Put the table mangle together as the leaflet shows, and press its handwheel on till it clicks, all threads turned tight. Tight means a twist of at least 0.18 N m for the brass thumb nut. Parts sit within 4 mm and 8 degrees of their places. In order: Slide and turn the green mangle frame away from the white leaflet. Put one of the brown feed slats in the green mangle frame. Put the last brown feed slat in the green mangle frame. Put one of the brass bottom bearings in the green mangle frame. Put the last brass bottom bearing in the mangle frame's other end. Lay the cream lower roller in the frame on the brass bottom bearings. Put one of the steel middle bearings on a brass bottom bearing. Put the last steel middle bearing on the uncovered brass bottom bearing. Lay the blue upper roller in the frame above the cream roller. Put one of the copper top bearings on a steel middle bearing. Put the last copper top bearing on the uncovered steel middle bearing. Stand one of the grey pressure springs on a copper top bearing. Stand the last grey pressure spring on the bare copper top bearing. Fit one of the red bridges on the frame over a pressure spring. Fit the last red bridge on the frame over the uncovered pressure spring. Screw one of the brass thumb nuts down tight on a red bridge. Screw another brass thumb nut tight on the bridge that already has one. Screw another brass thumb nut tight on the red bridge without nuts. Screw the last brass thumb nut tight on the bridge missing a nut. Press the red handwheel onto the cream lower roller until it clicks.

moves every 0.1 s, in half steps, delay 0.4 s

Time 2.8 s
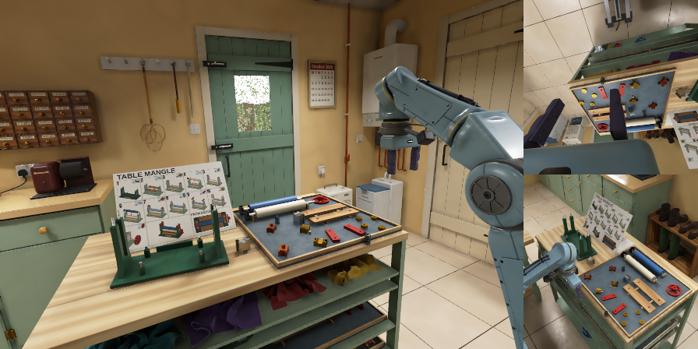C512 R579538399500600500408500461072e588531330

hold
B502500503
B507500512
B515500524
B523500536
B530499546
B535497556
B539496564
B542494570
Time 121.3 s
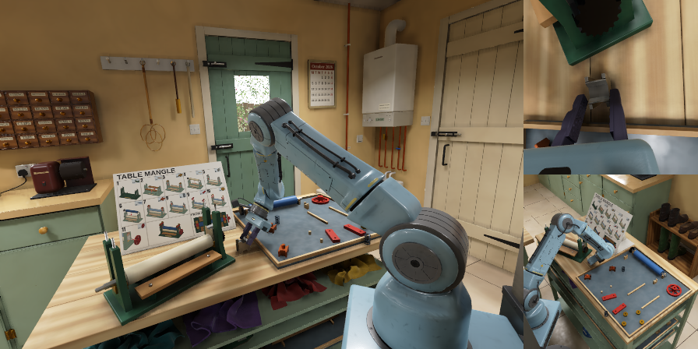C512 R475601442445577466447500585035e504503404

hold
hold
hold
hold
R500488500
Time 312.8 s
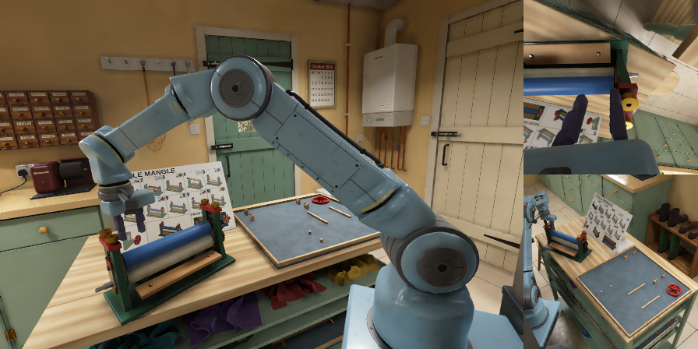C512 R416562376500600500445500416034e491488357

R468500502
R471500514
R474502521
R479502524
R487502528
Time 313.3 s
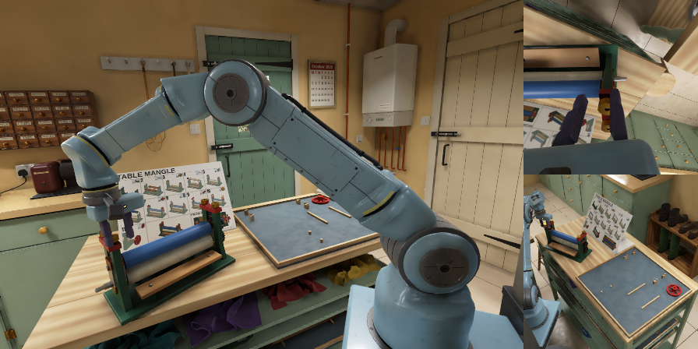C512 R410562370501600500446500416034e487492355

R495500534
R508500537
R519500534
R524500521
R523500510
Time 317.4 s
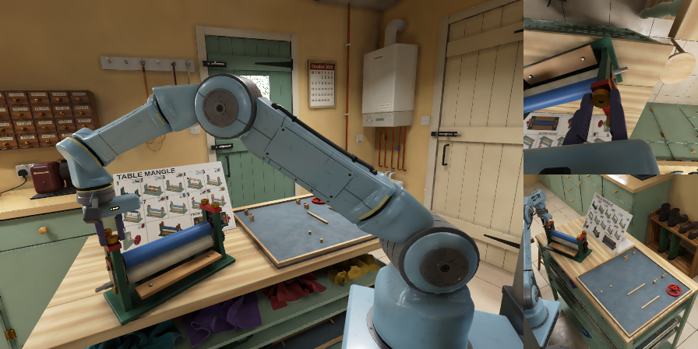C512 R407563372500600500419500442025e484495353

R501498510502572499500
R501498510502572499500
R503498510500572500500
R503498510500574500500
R504498507502574499500
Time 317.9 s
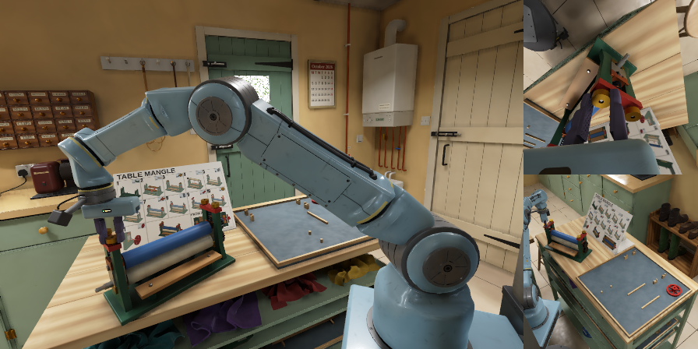C512 R407563374500600500400500506025e483497350

R503498505502572499500
R499500498500490500500
hold
hold
hold
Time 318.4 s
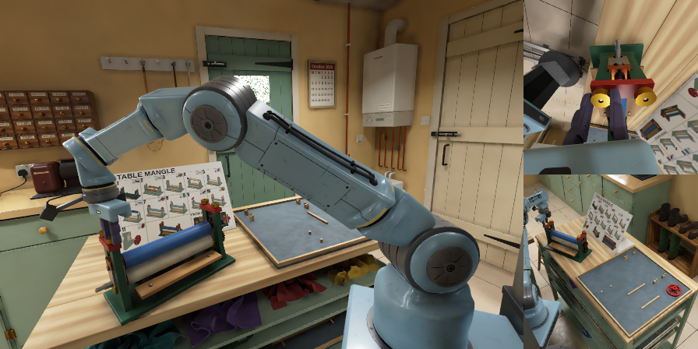C512 R408563376500600500425500567025e481498346

hold
R501502502500512500500
R499502502498522501500
R499502502498524501500
R499502502500520500500
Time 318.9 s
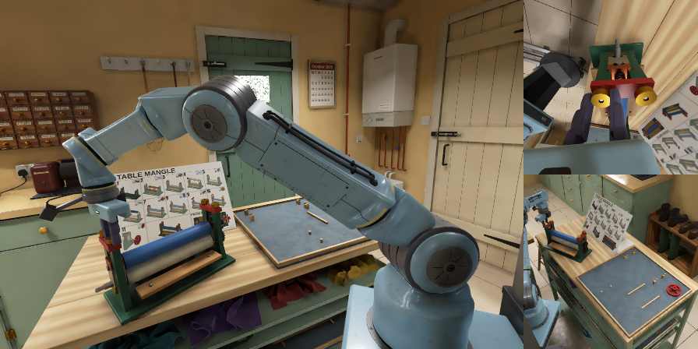C512 R407563376500600500419500558024e482497347

R499502502500512500500
hold
R498502501500504500500
hold
R500500500500500500500
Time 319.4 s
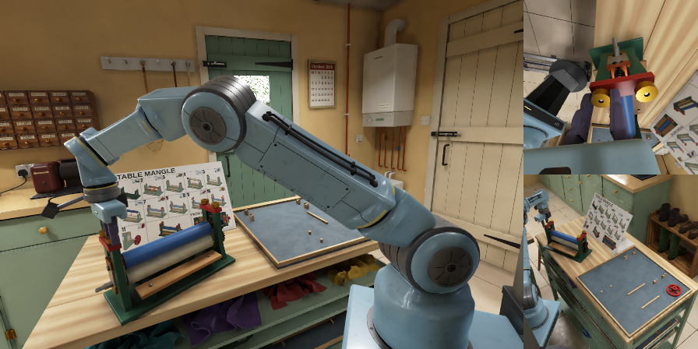C512 R408563376500600499429501570024e481498346

hold
hold
hold
R498500501500500500510
R498500501500500500509
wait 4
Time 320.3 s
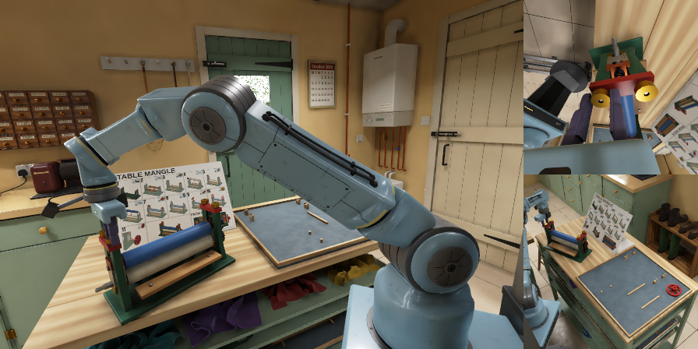C512 R407563377500600499429501570034e481498346

R499488502500504500500
R499474504
R509462512502502501500
R520456520502498499500
R527460526502494499500
R533474533501490498500
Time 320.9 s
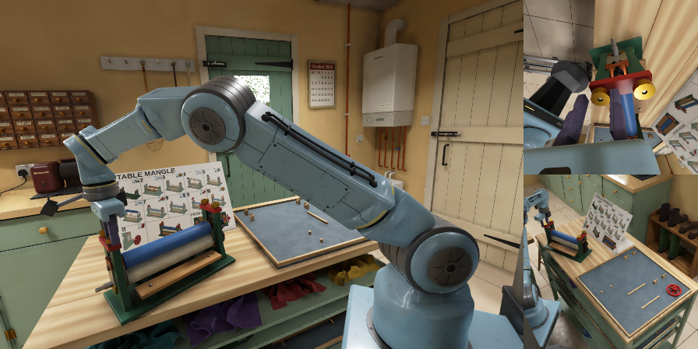C512 R407560377500600499430501572033e482498347

R550484549505482495500
R567492565507474494500
R580500576506466492500
R588506583508460490500
R588510585509456487500
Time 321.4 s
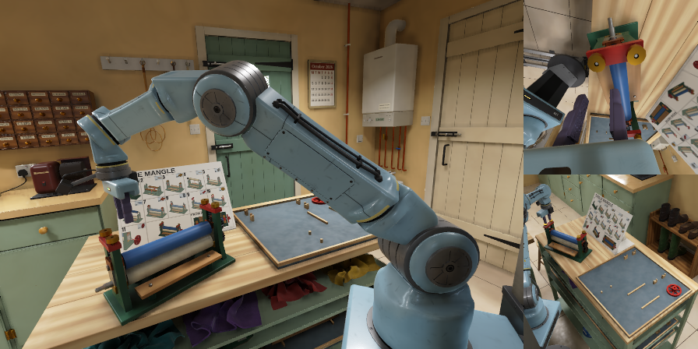C512 R418551388502600503423500563033e488490349

R589510586509452485500
R588510585508452483500
R589510586508452481504
R589510586507448480500
R589510586505446478500
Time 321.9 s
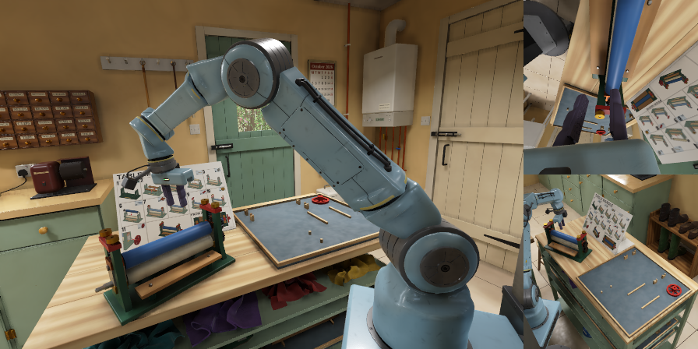C512 R439553408509599512405504532033e499481357

R589510586504446476500
R591508588506444474500
R589508586503444470500
R588508585500446469500
R589510586500446469500
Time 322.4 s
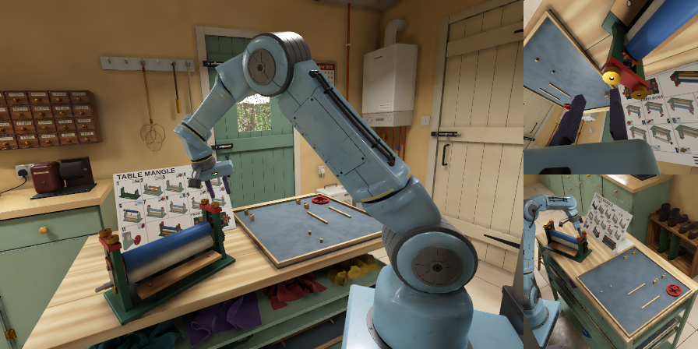C512 R464556432519595524404523484038e507477366

R589510586500446467500
R589508586499446465500
R589508586497448464500
R591508586496450462500
R589510588494450460500
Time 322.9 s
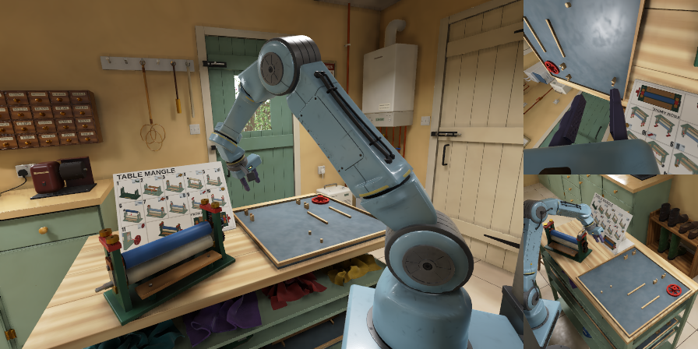C512 R488558456529588537435547440038e513476377

R587508587493452458500
R587508587493454458500
R587508587491456459500
R589510588491460459500
R589514586491462459500
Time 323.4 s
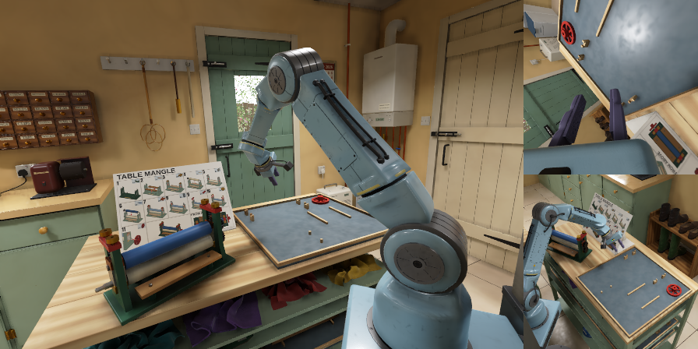C512 R513561480539578549491557418038e517480389

R586518585489464459500
R585522587490466461500
R582528586490468461500
R582536584490470461500
R579544583490472463500
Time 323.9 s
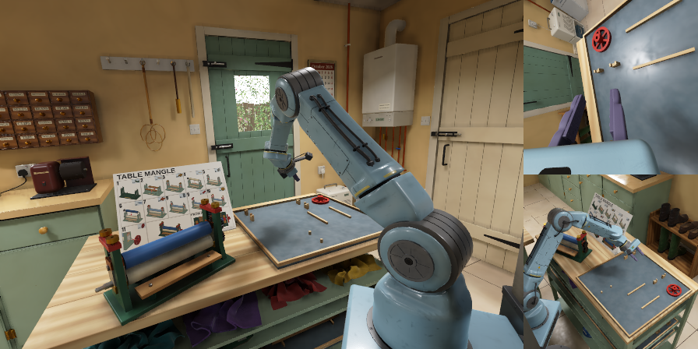C512 R539565506547565560547539421037e522489405

R572554578491476467500
R565564574492480469500
R556570564494484477500
R542566551498490484500
R526548535500496492500
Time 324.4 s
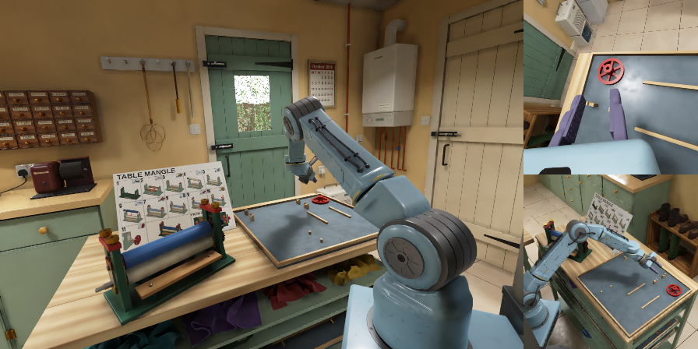C512 R561577528552554566574510434037e528506423

R512532522
R506516509500498500500
hold
R498500501
hold
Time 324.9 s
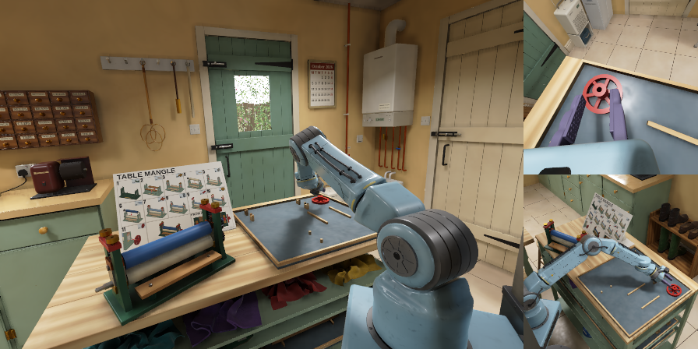C512 R570591538553551568579500438037e533524434

hold
hold
R498506507
R495512514502498499500
R496518517
R499524519
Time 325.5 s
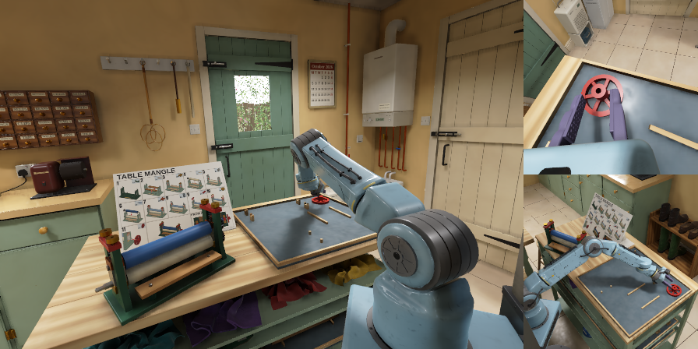C512 R570591539553551568579500439037e533524434

R507534519
R511538518
R510530514
R509522510
R502510506
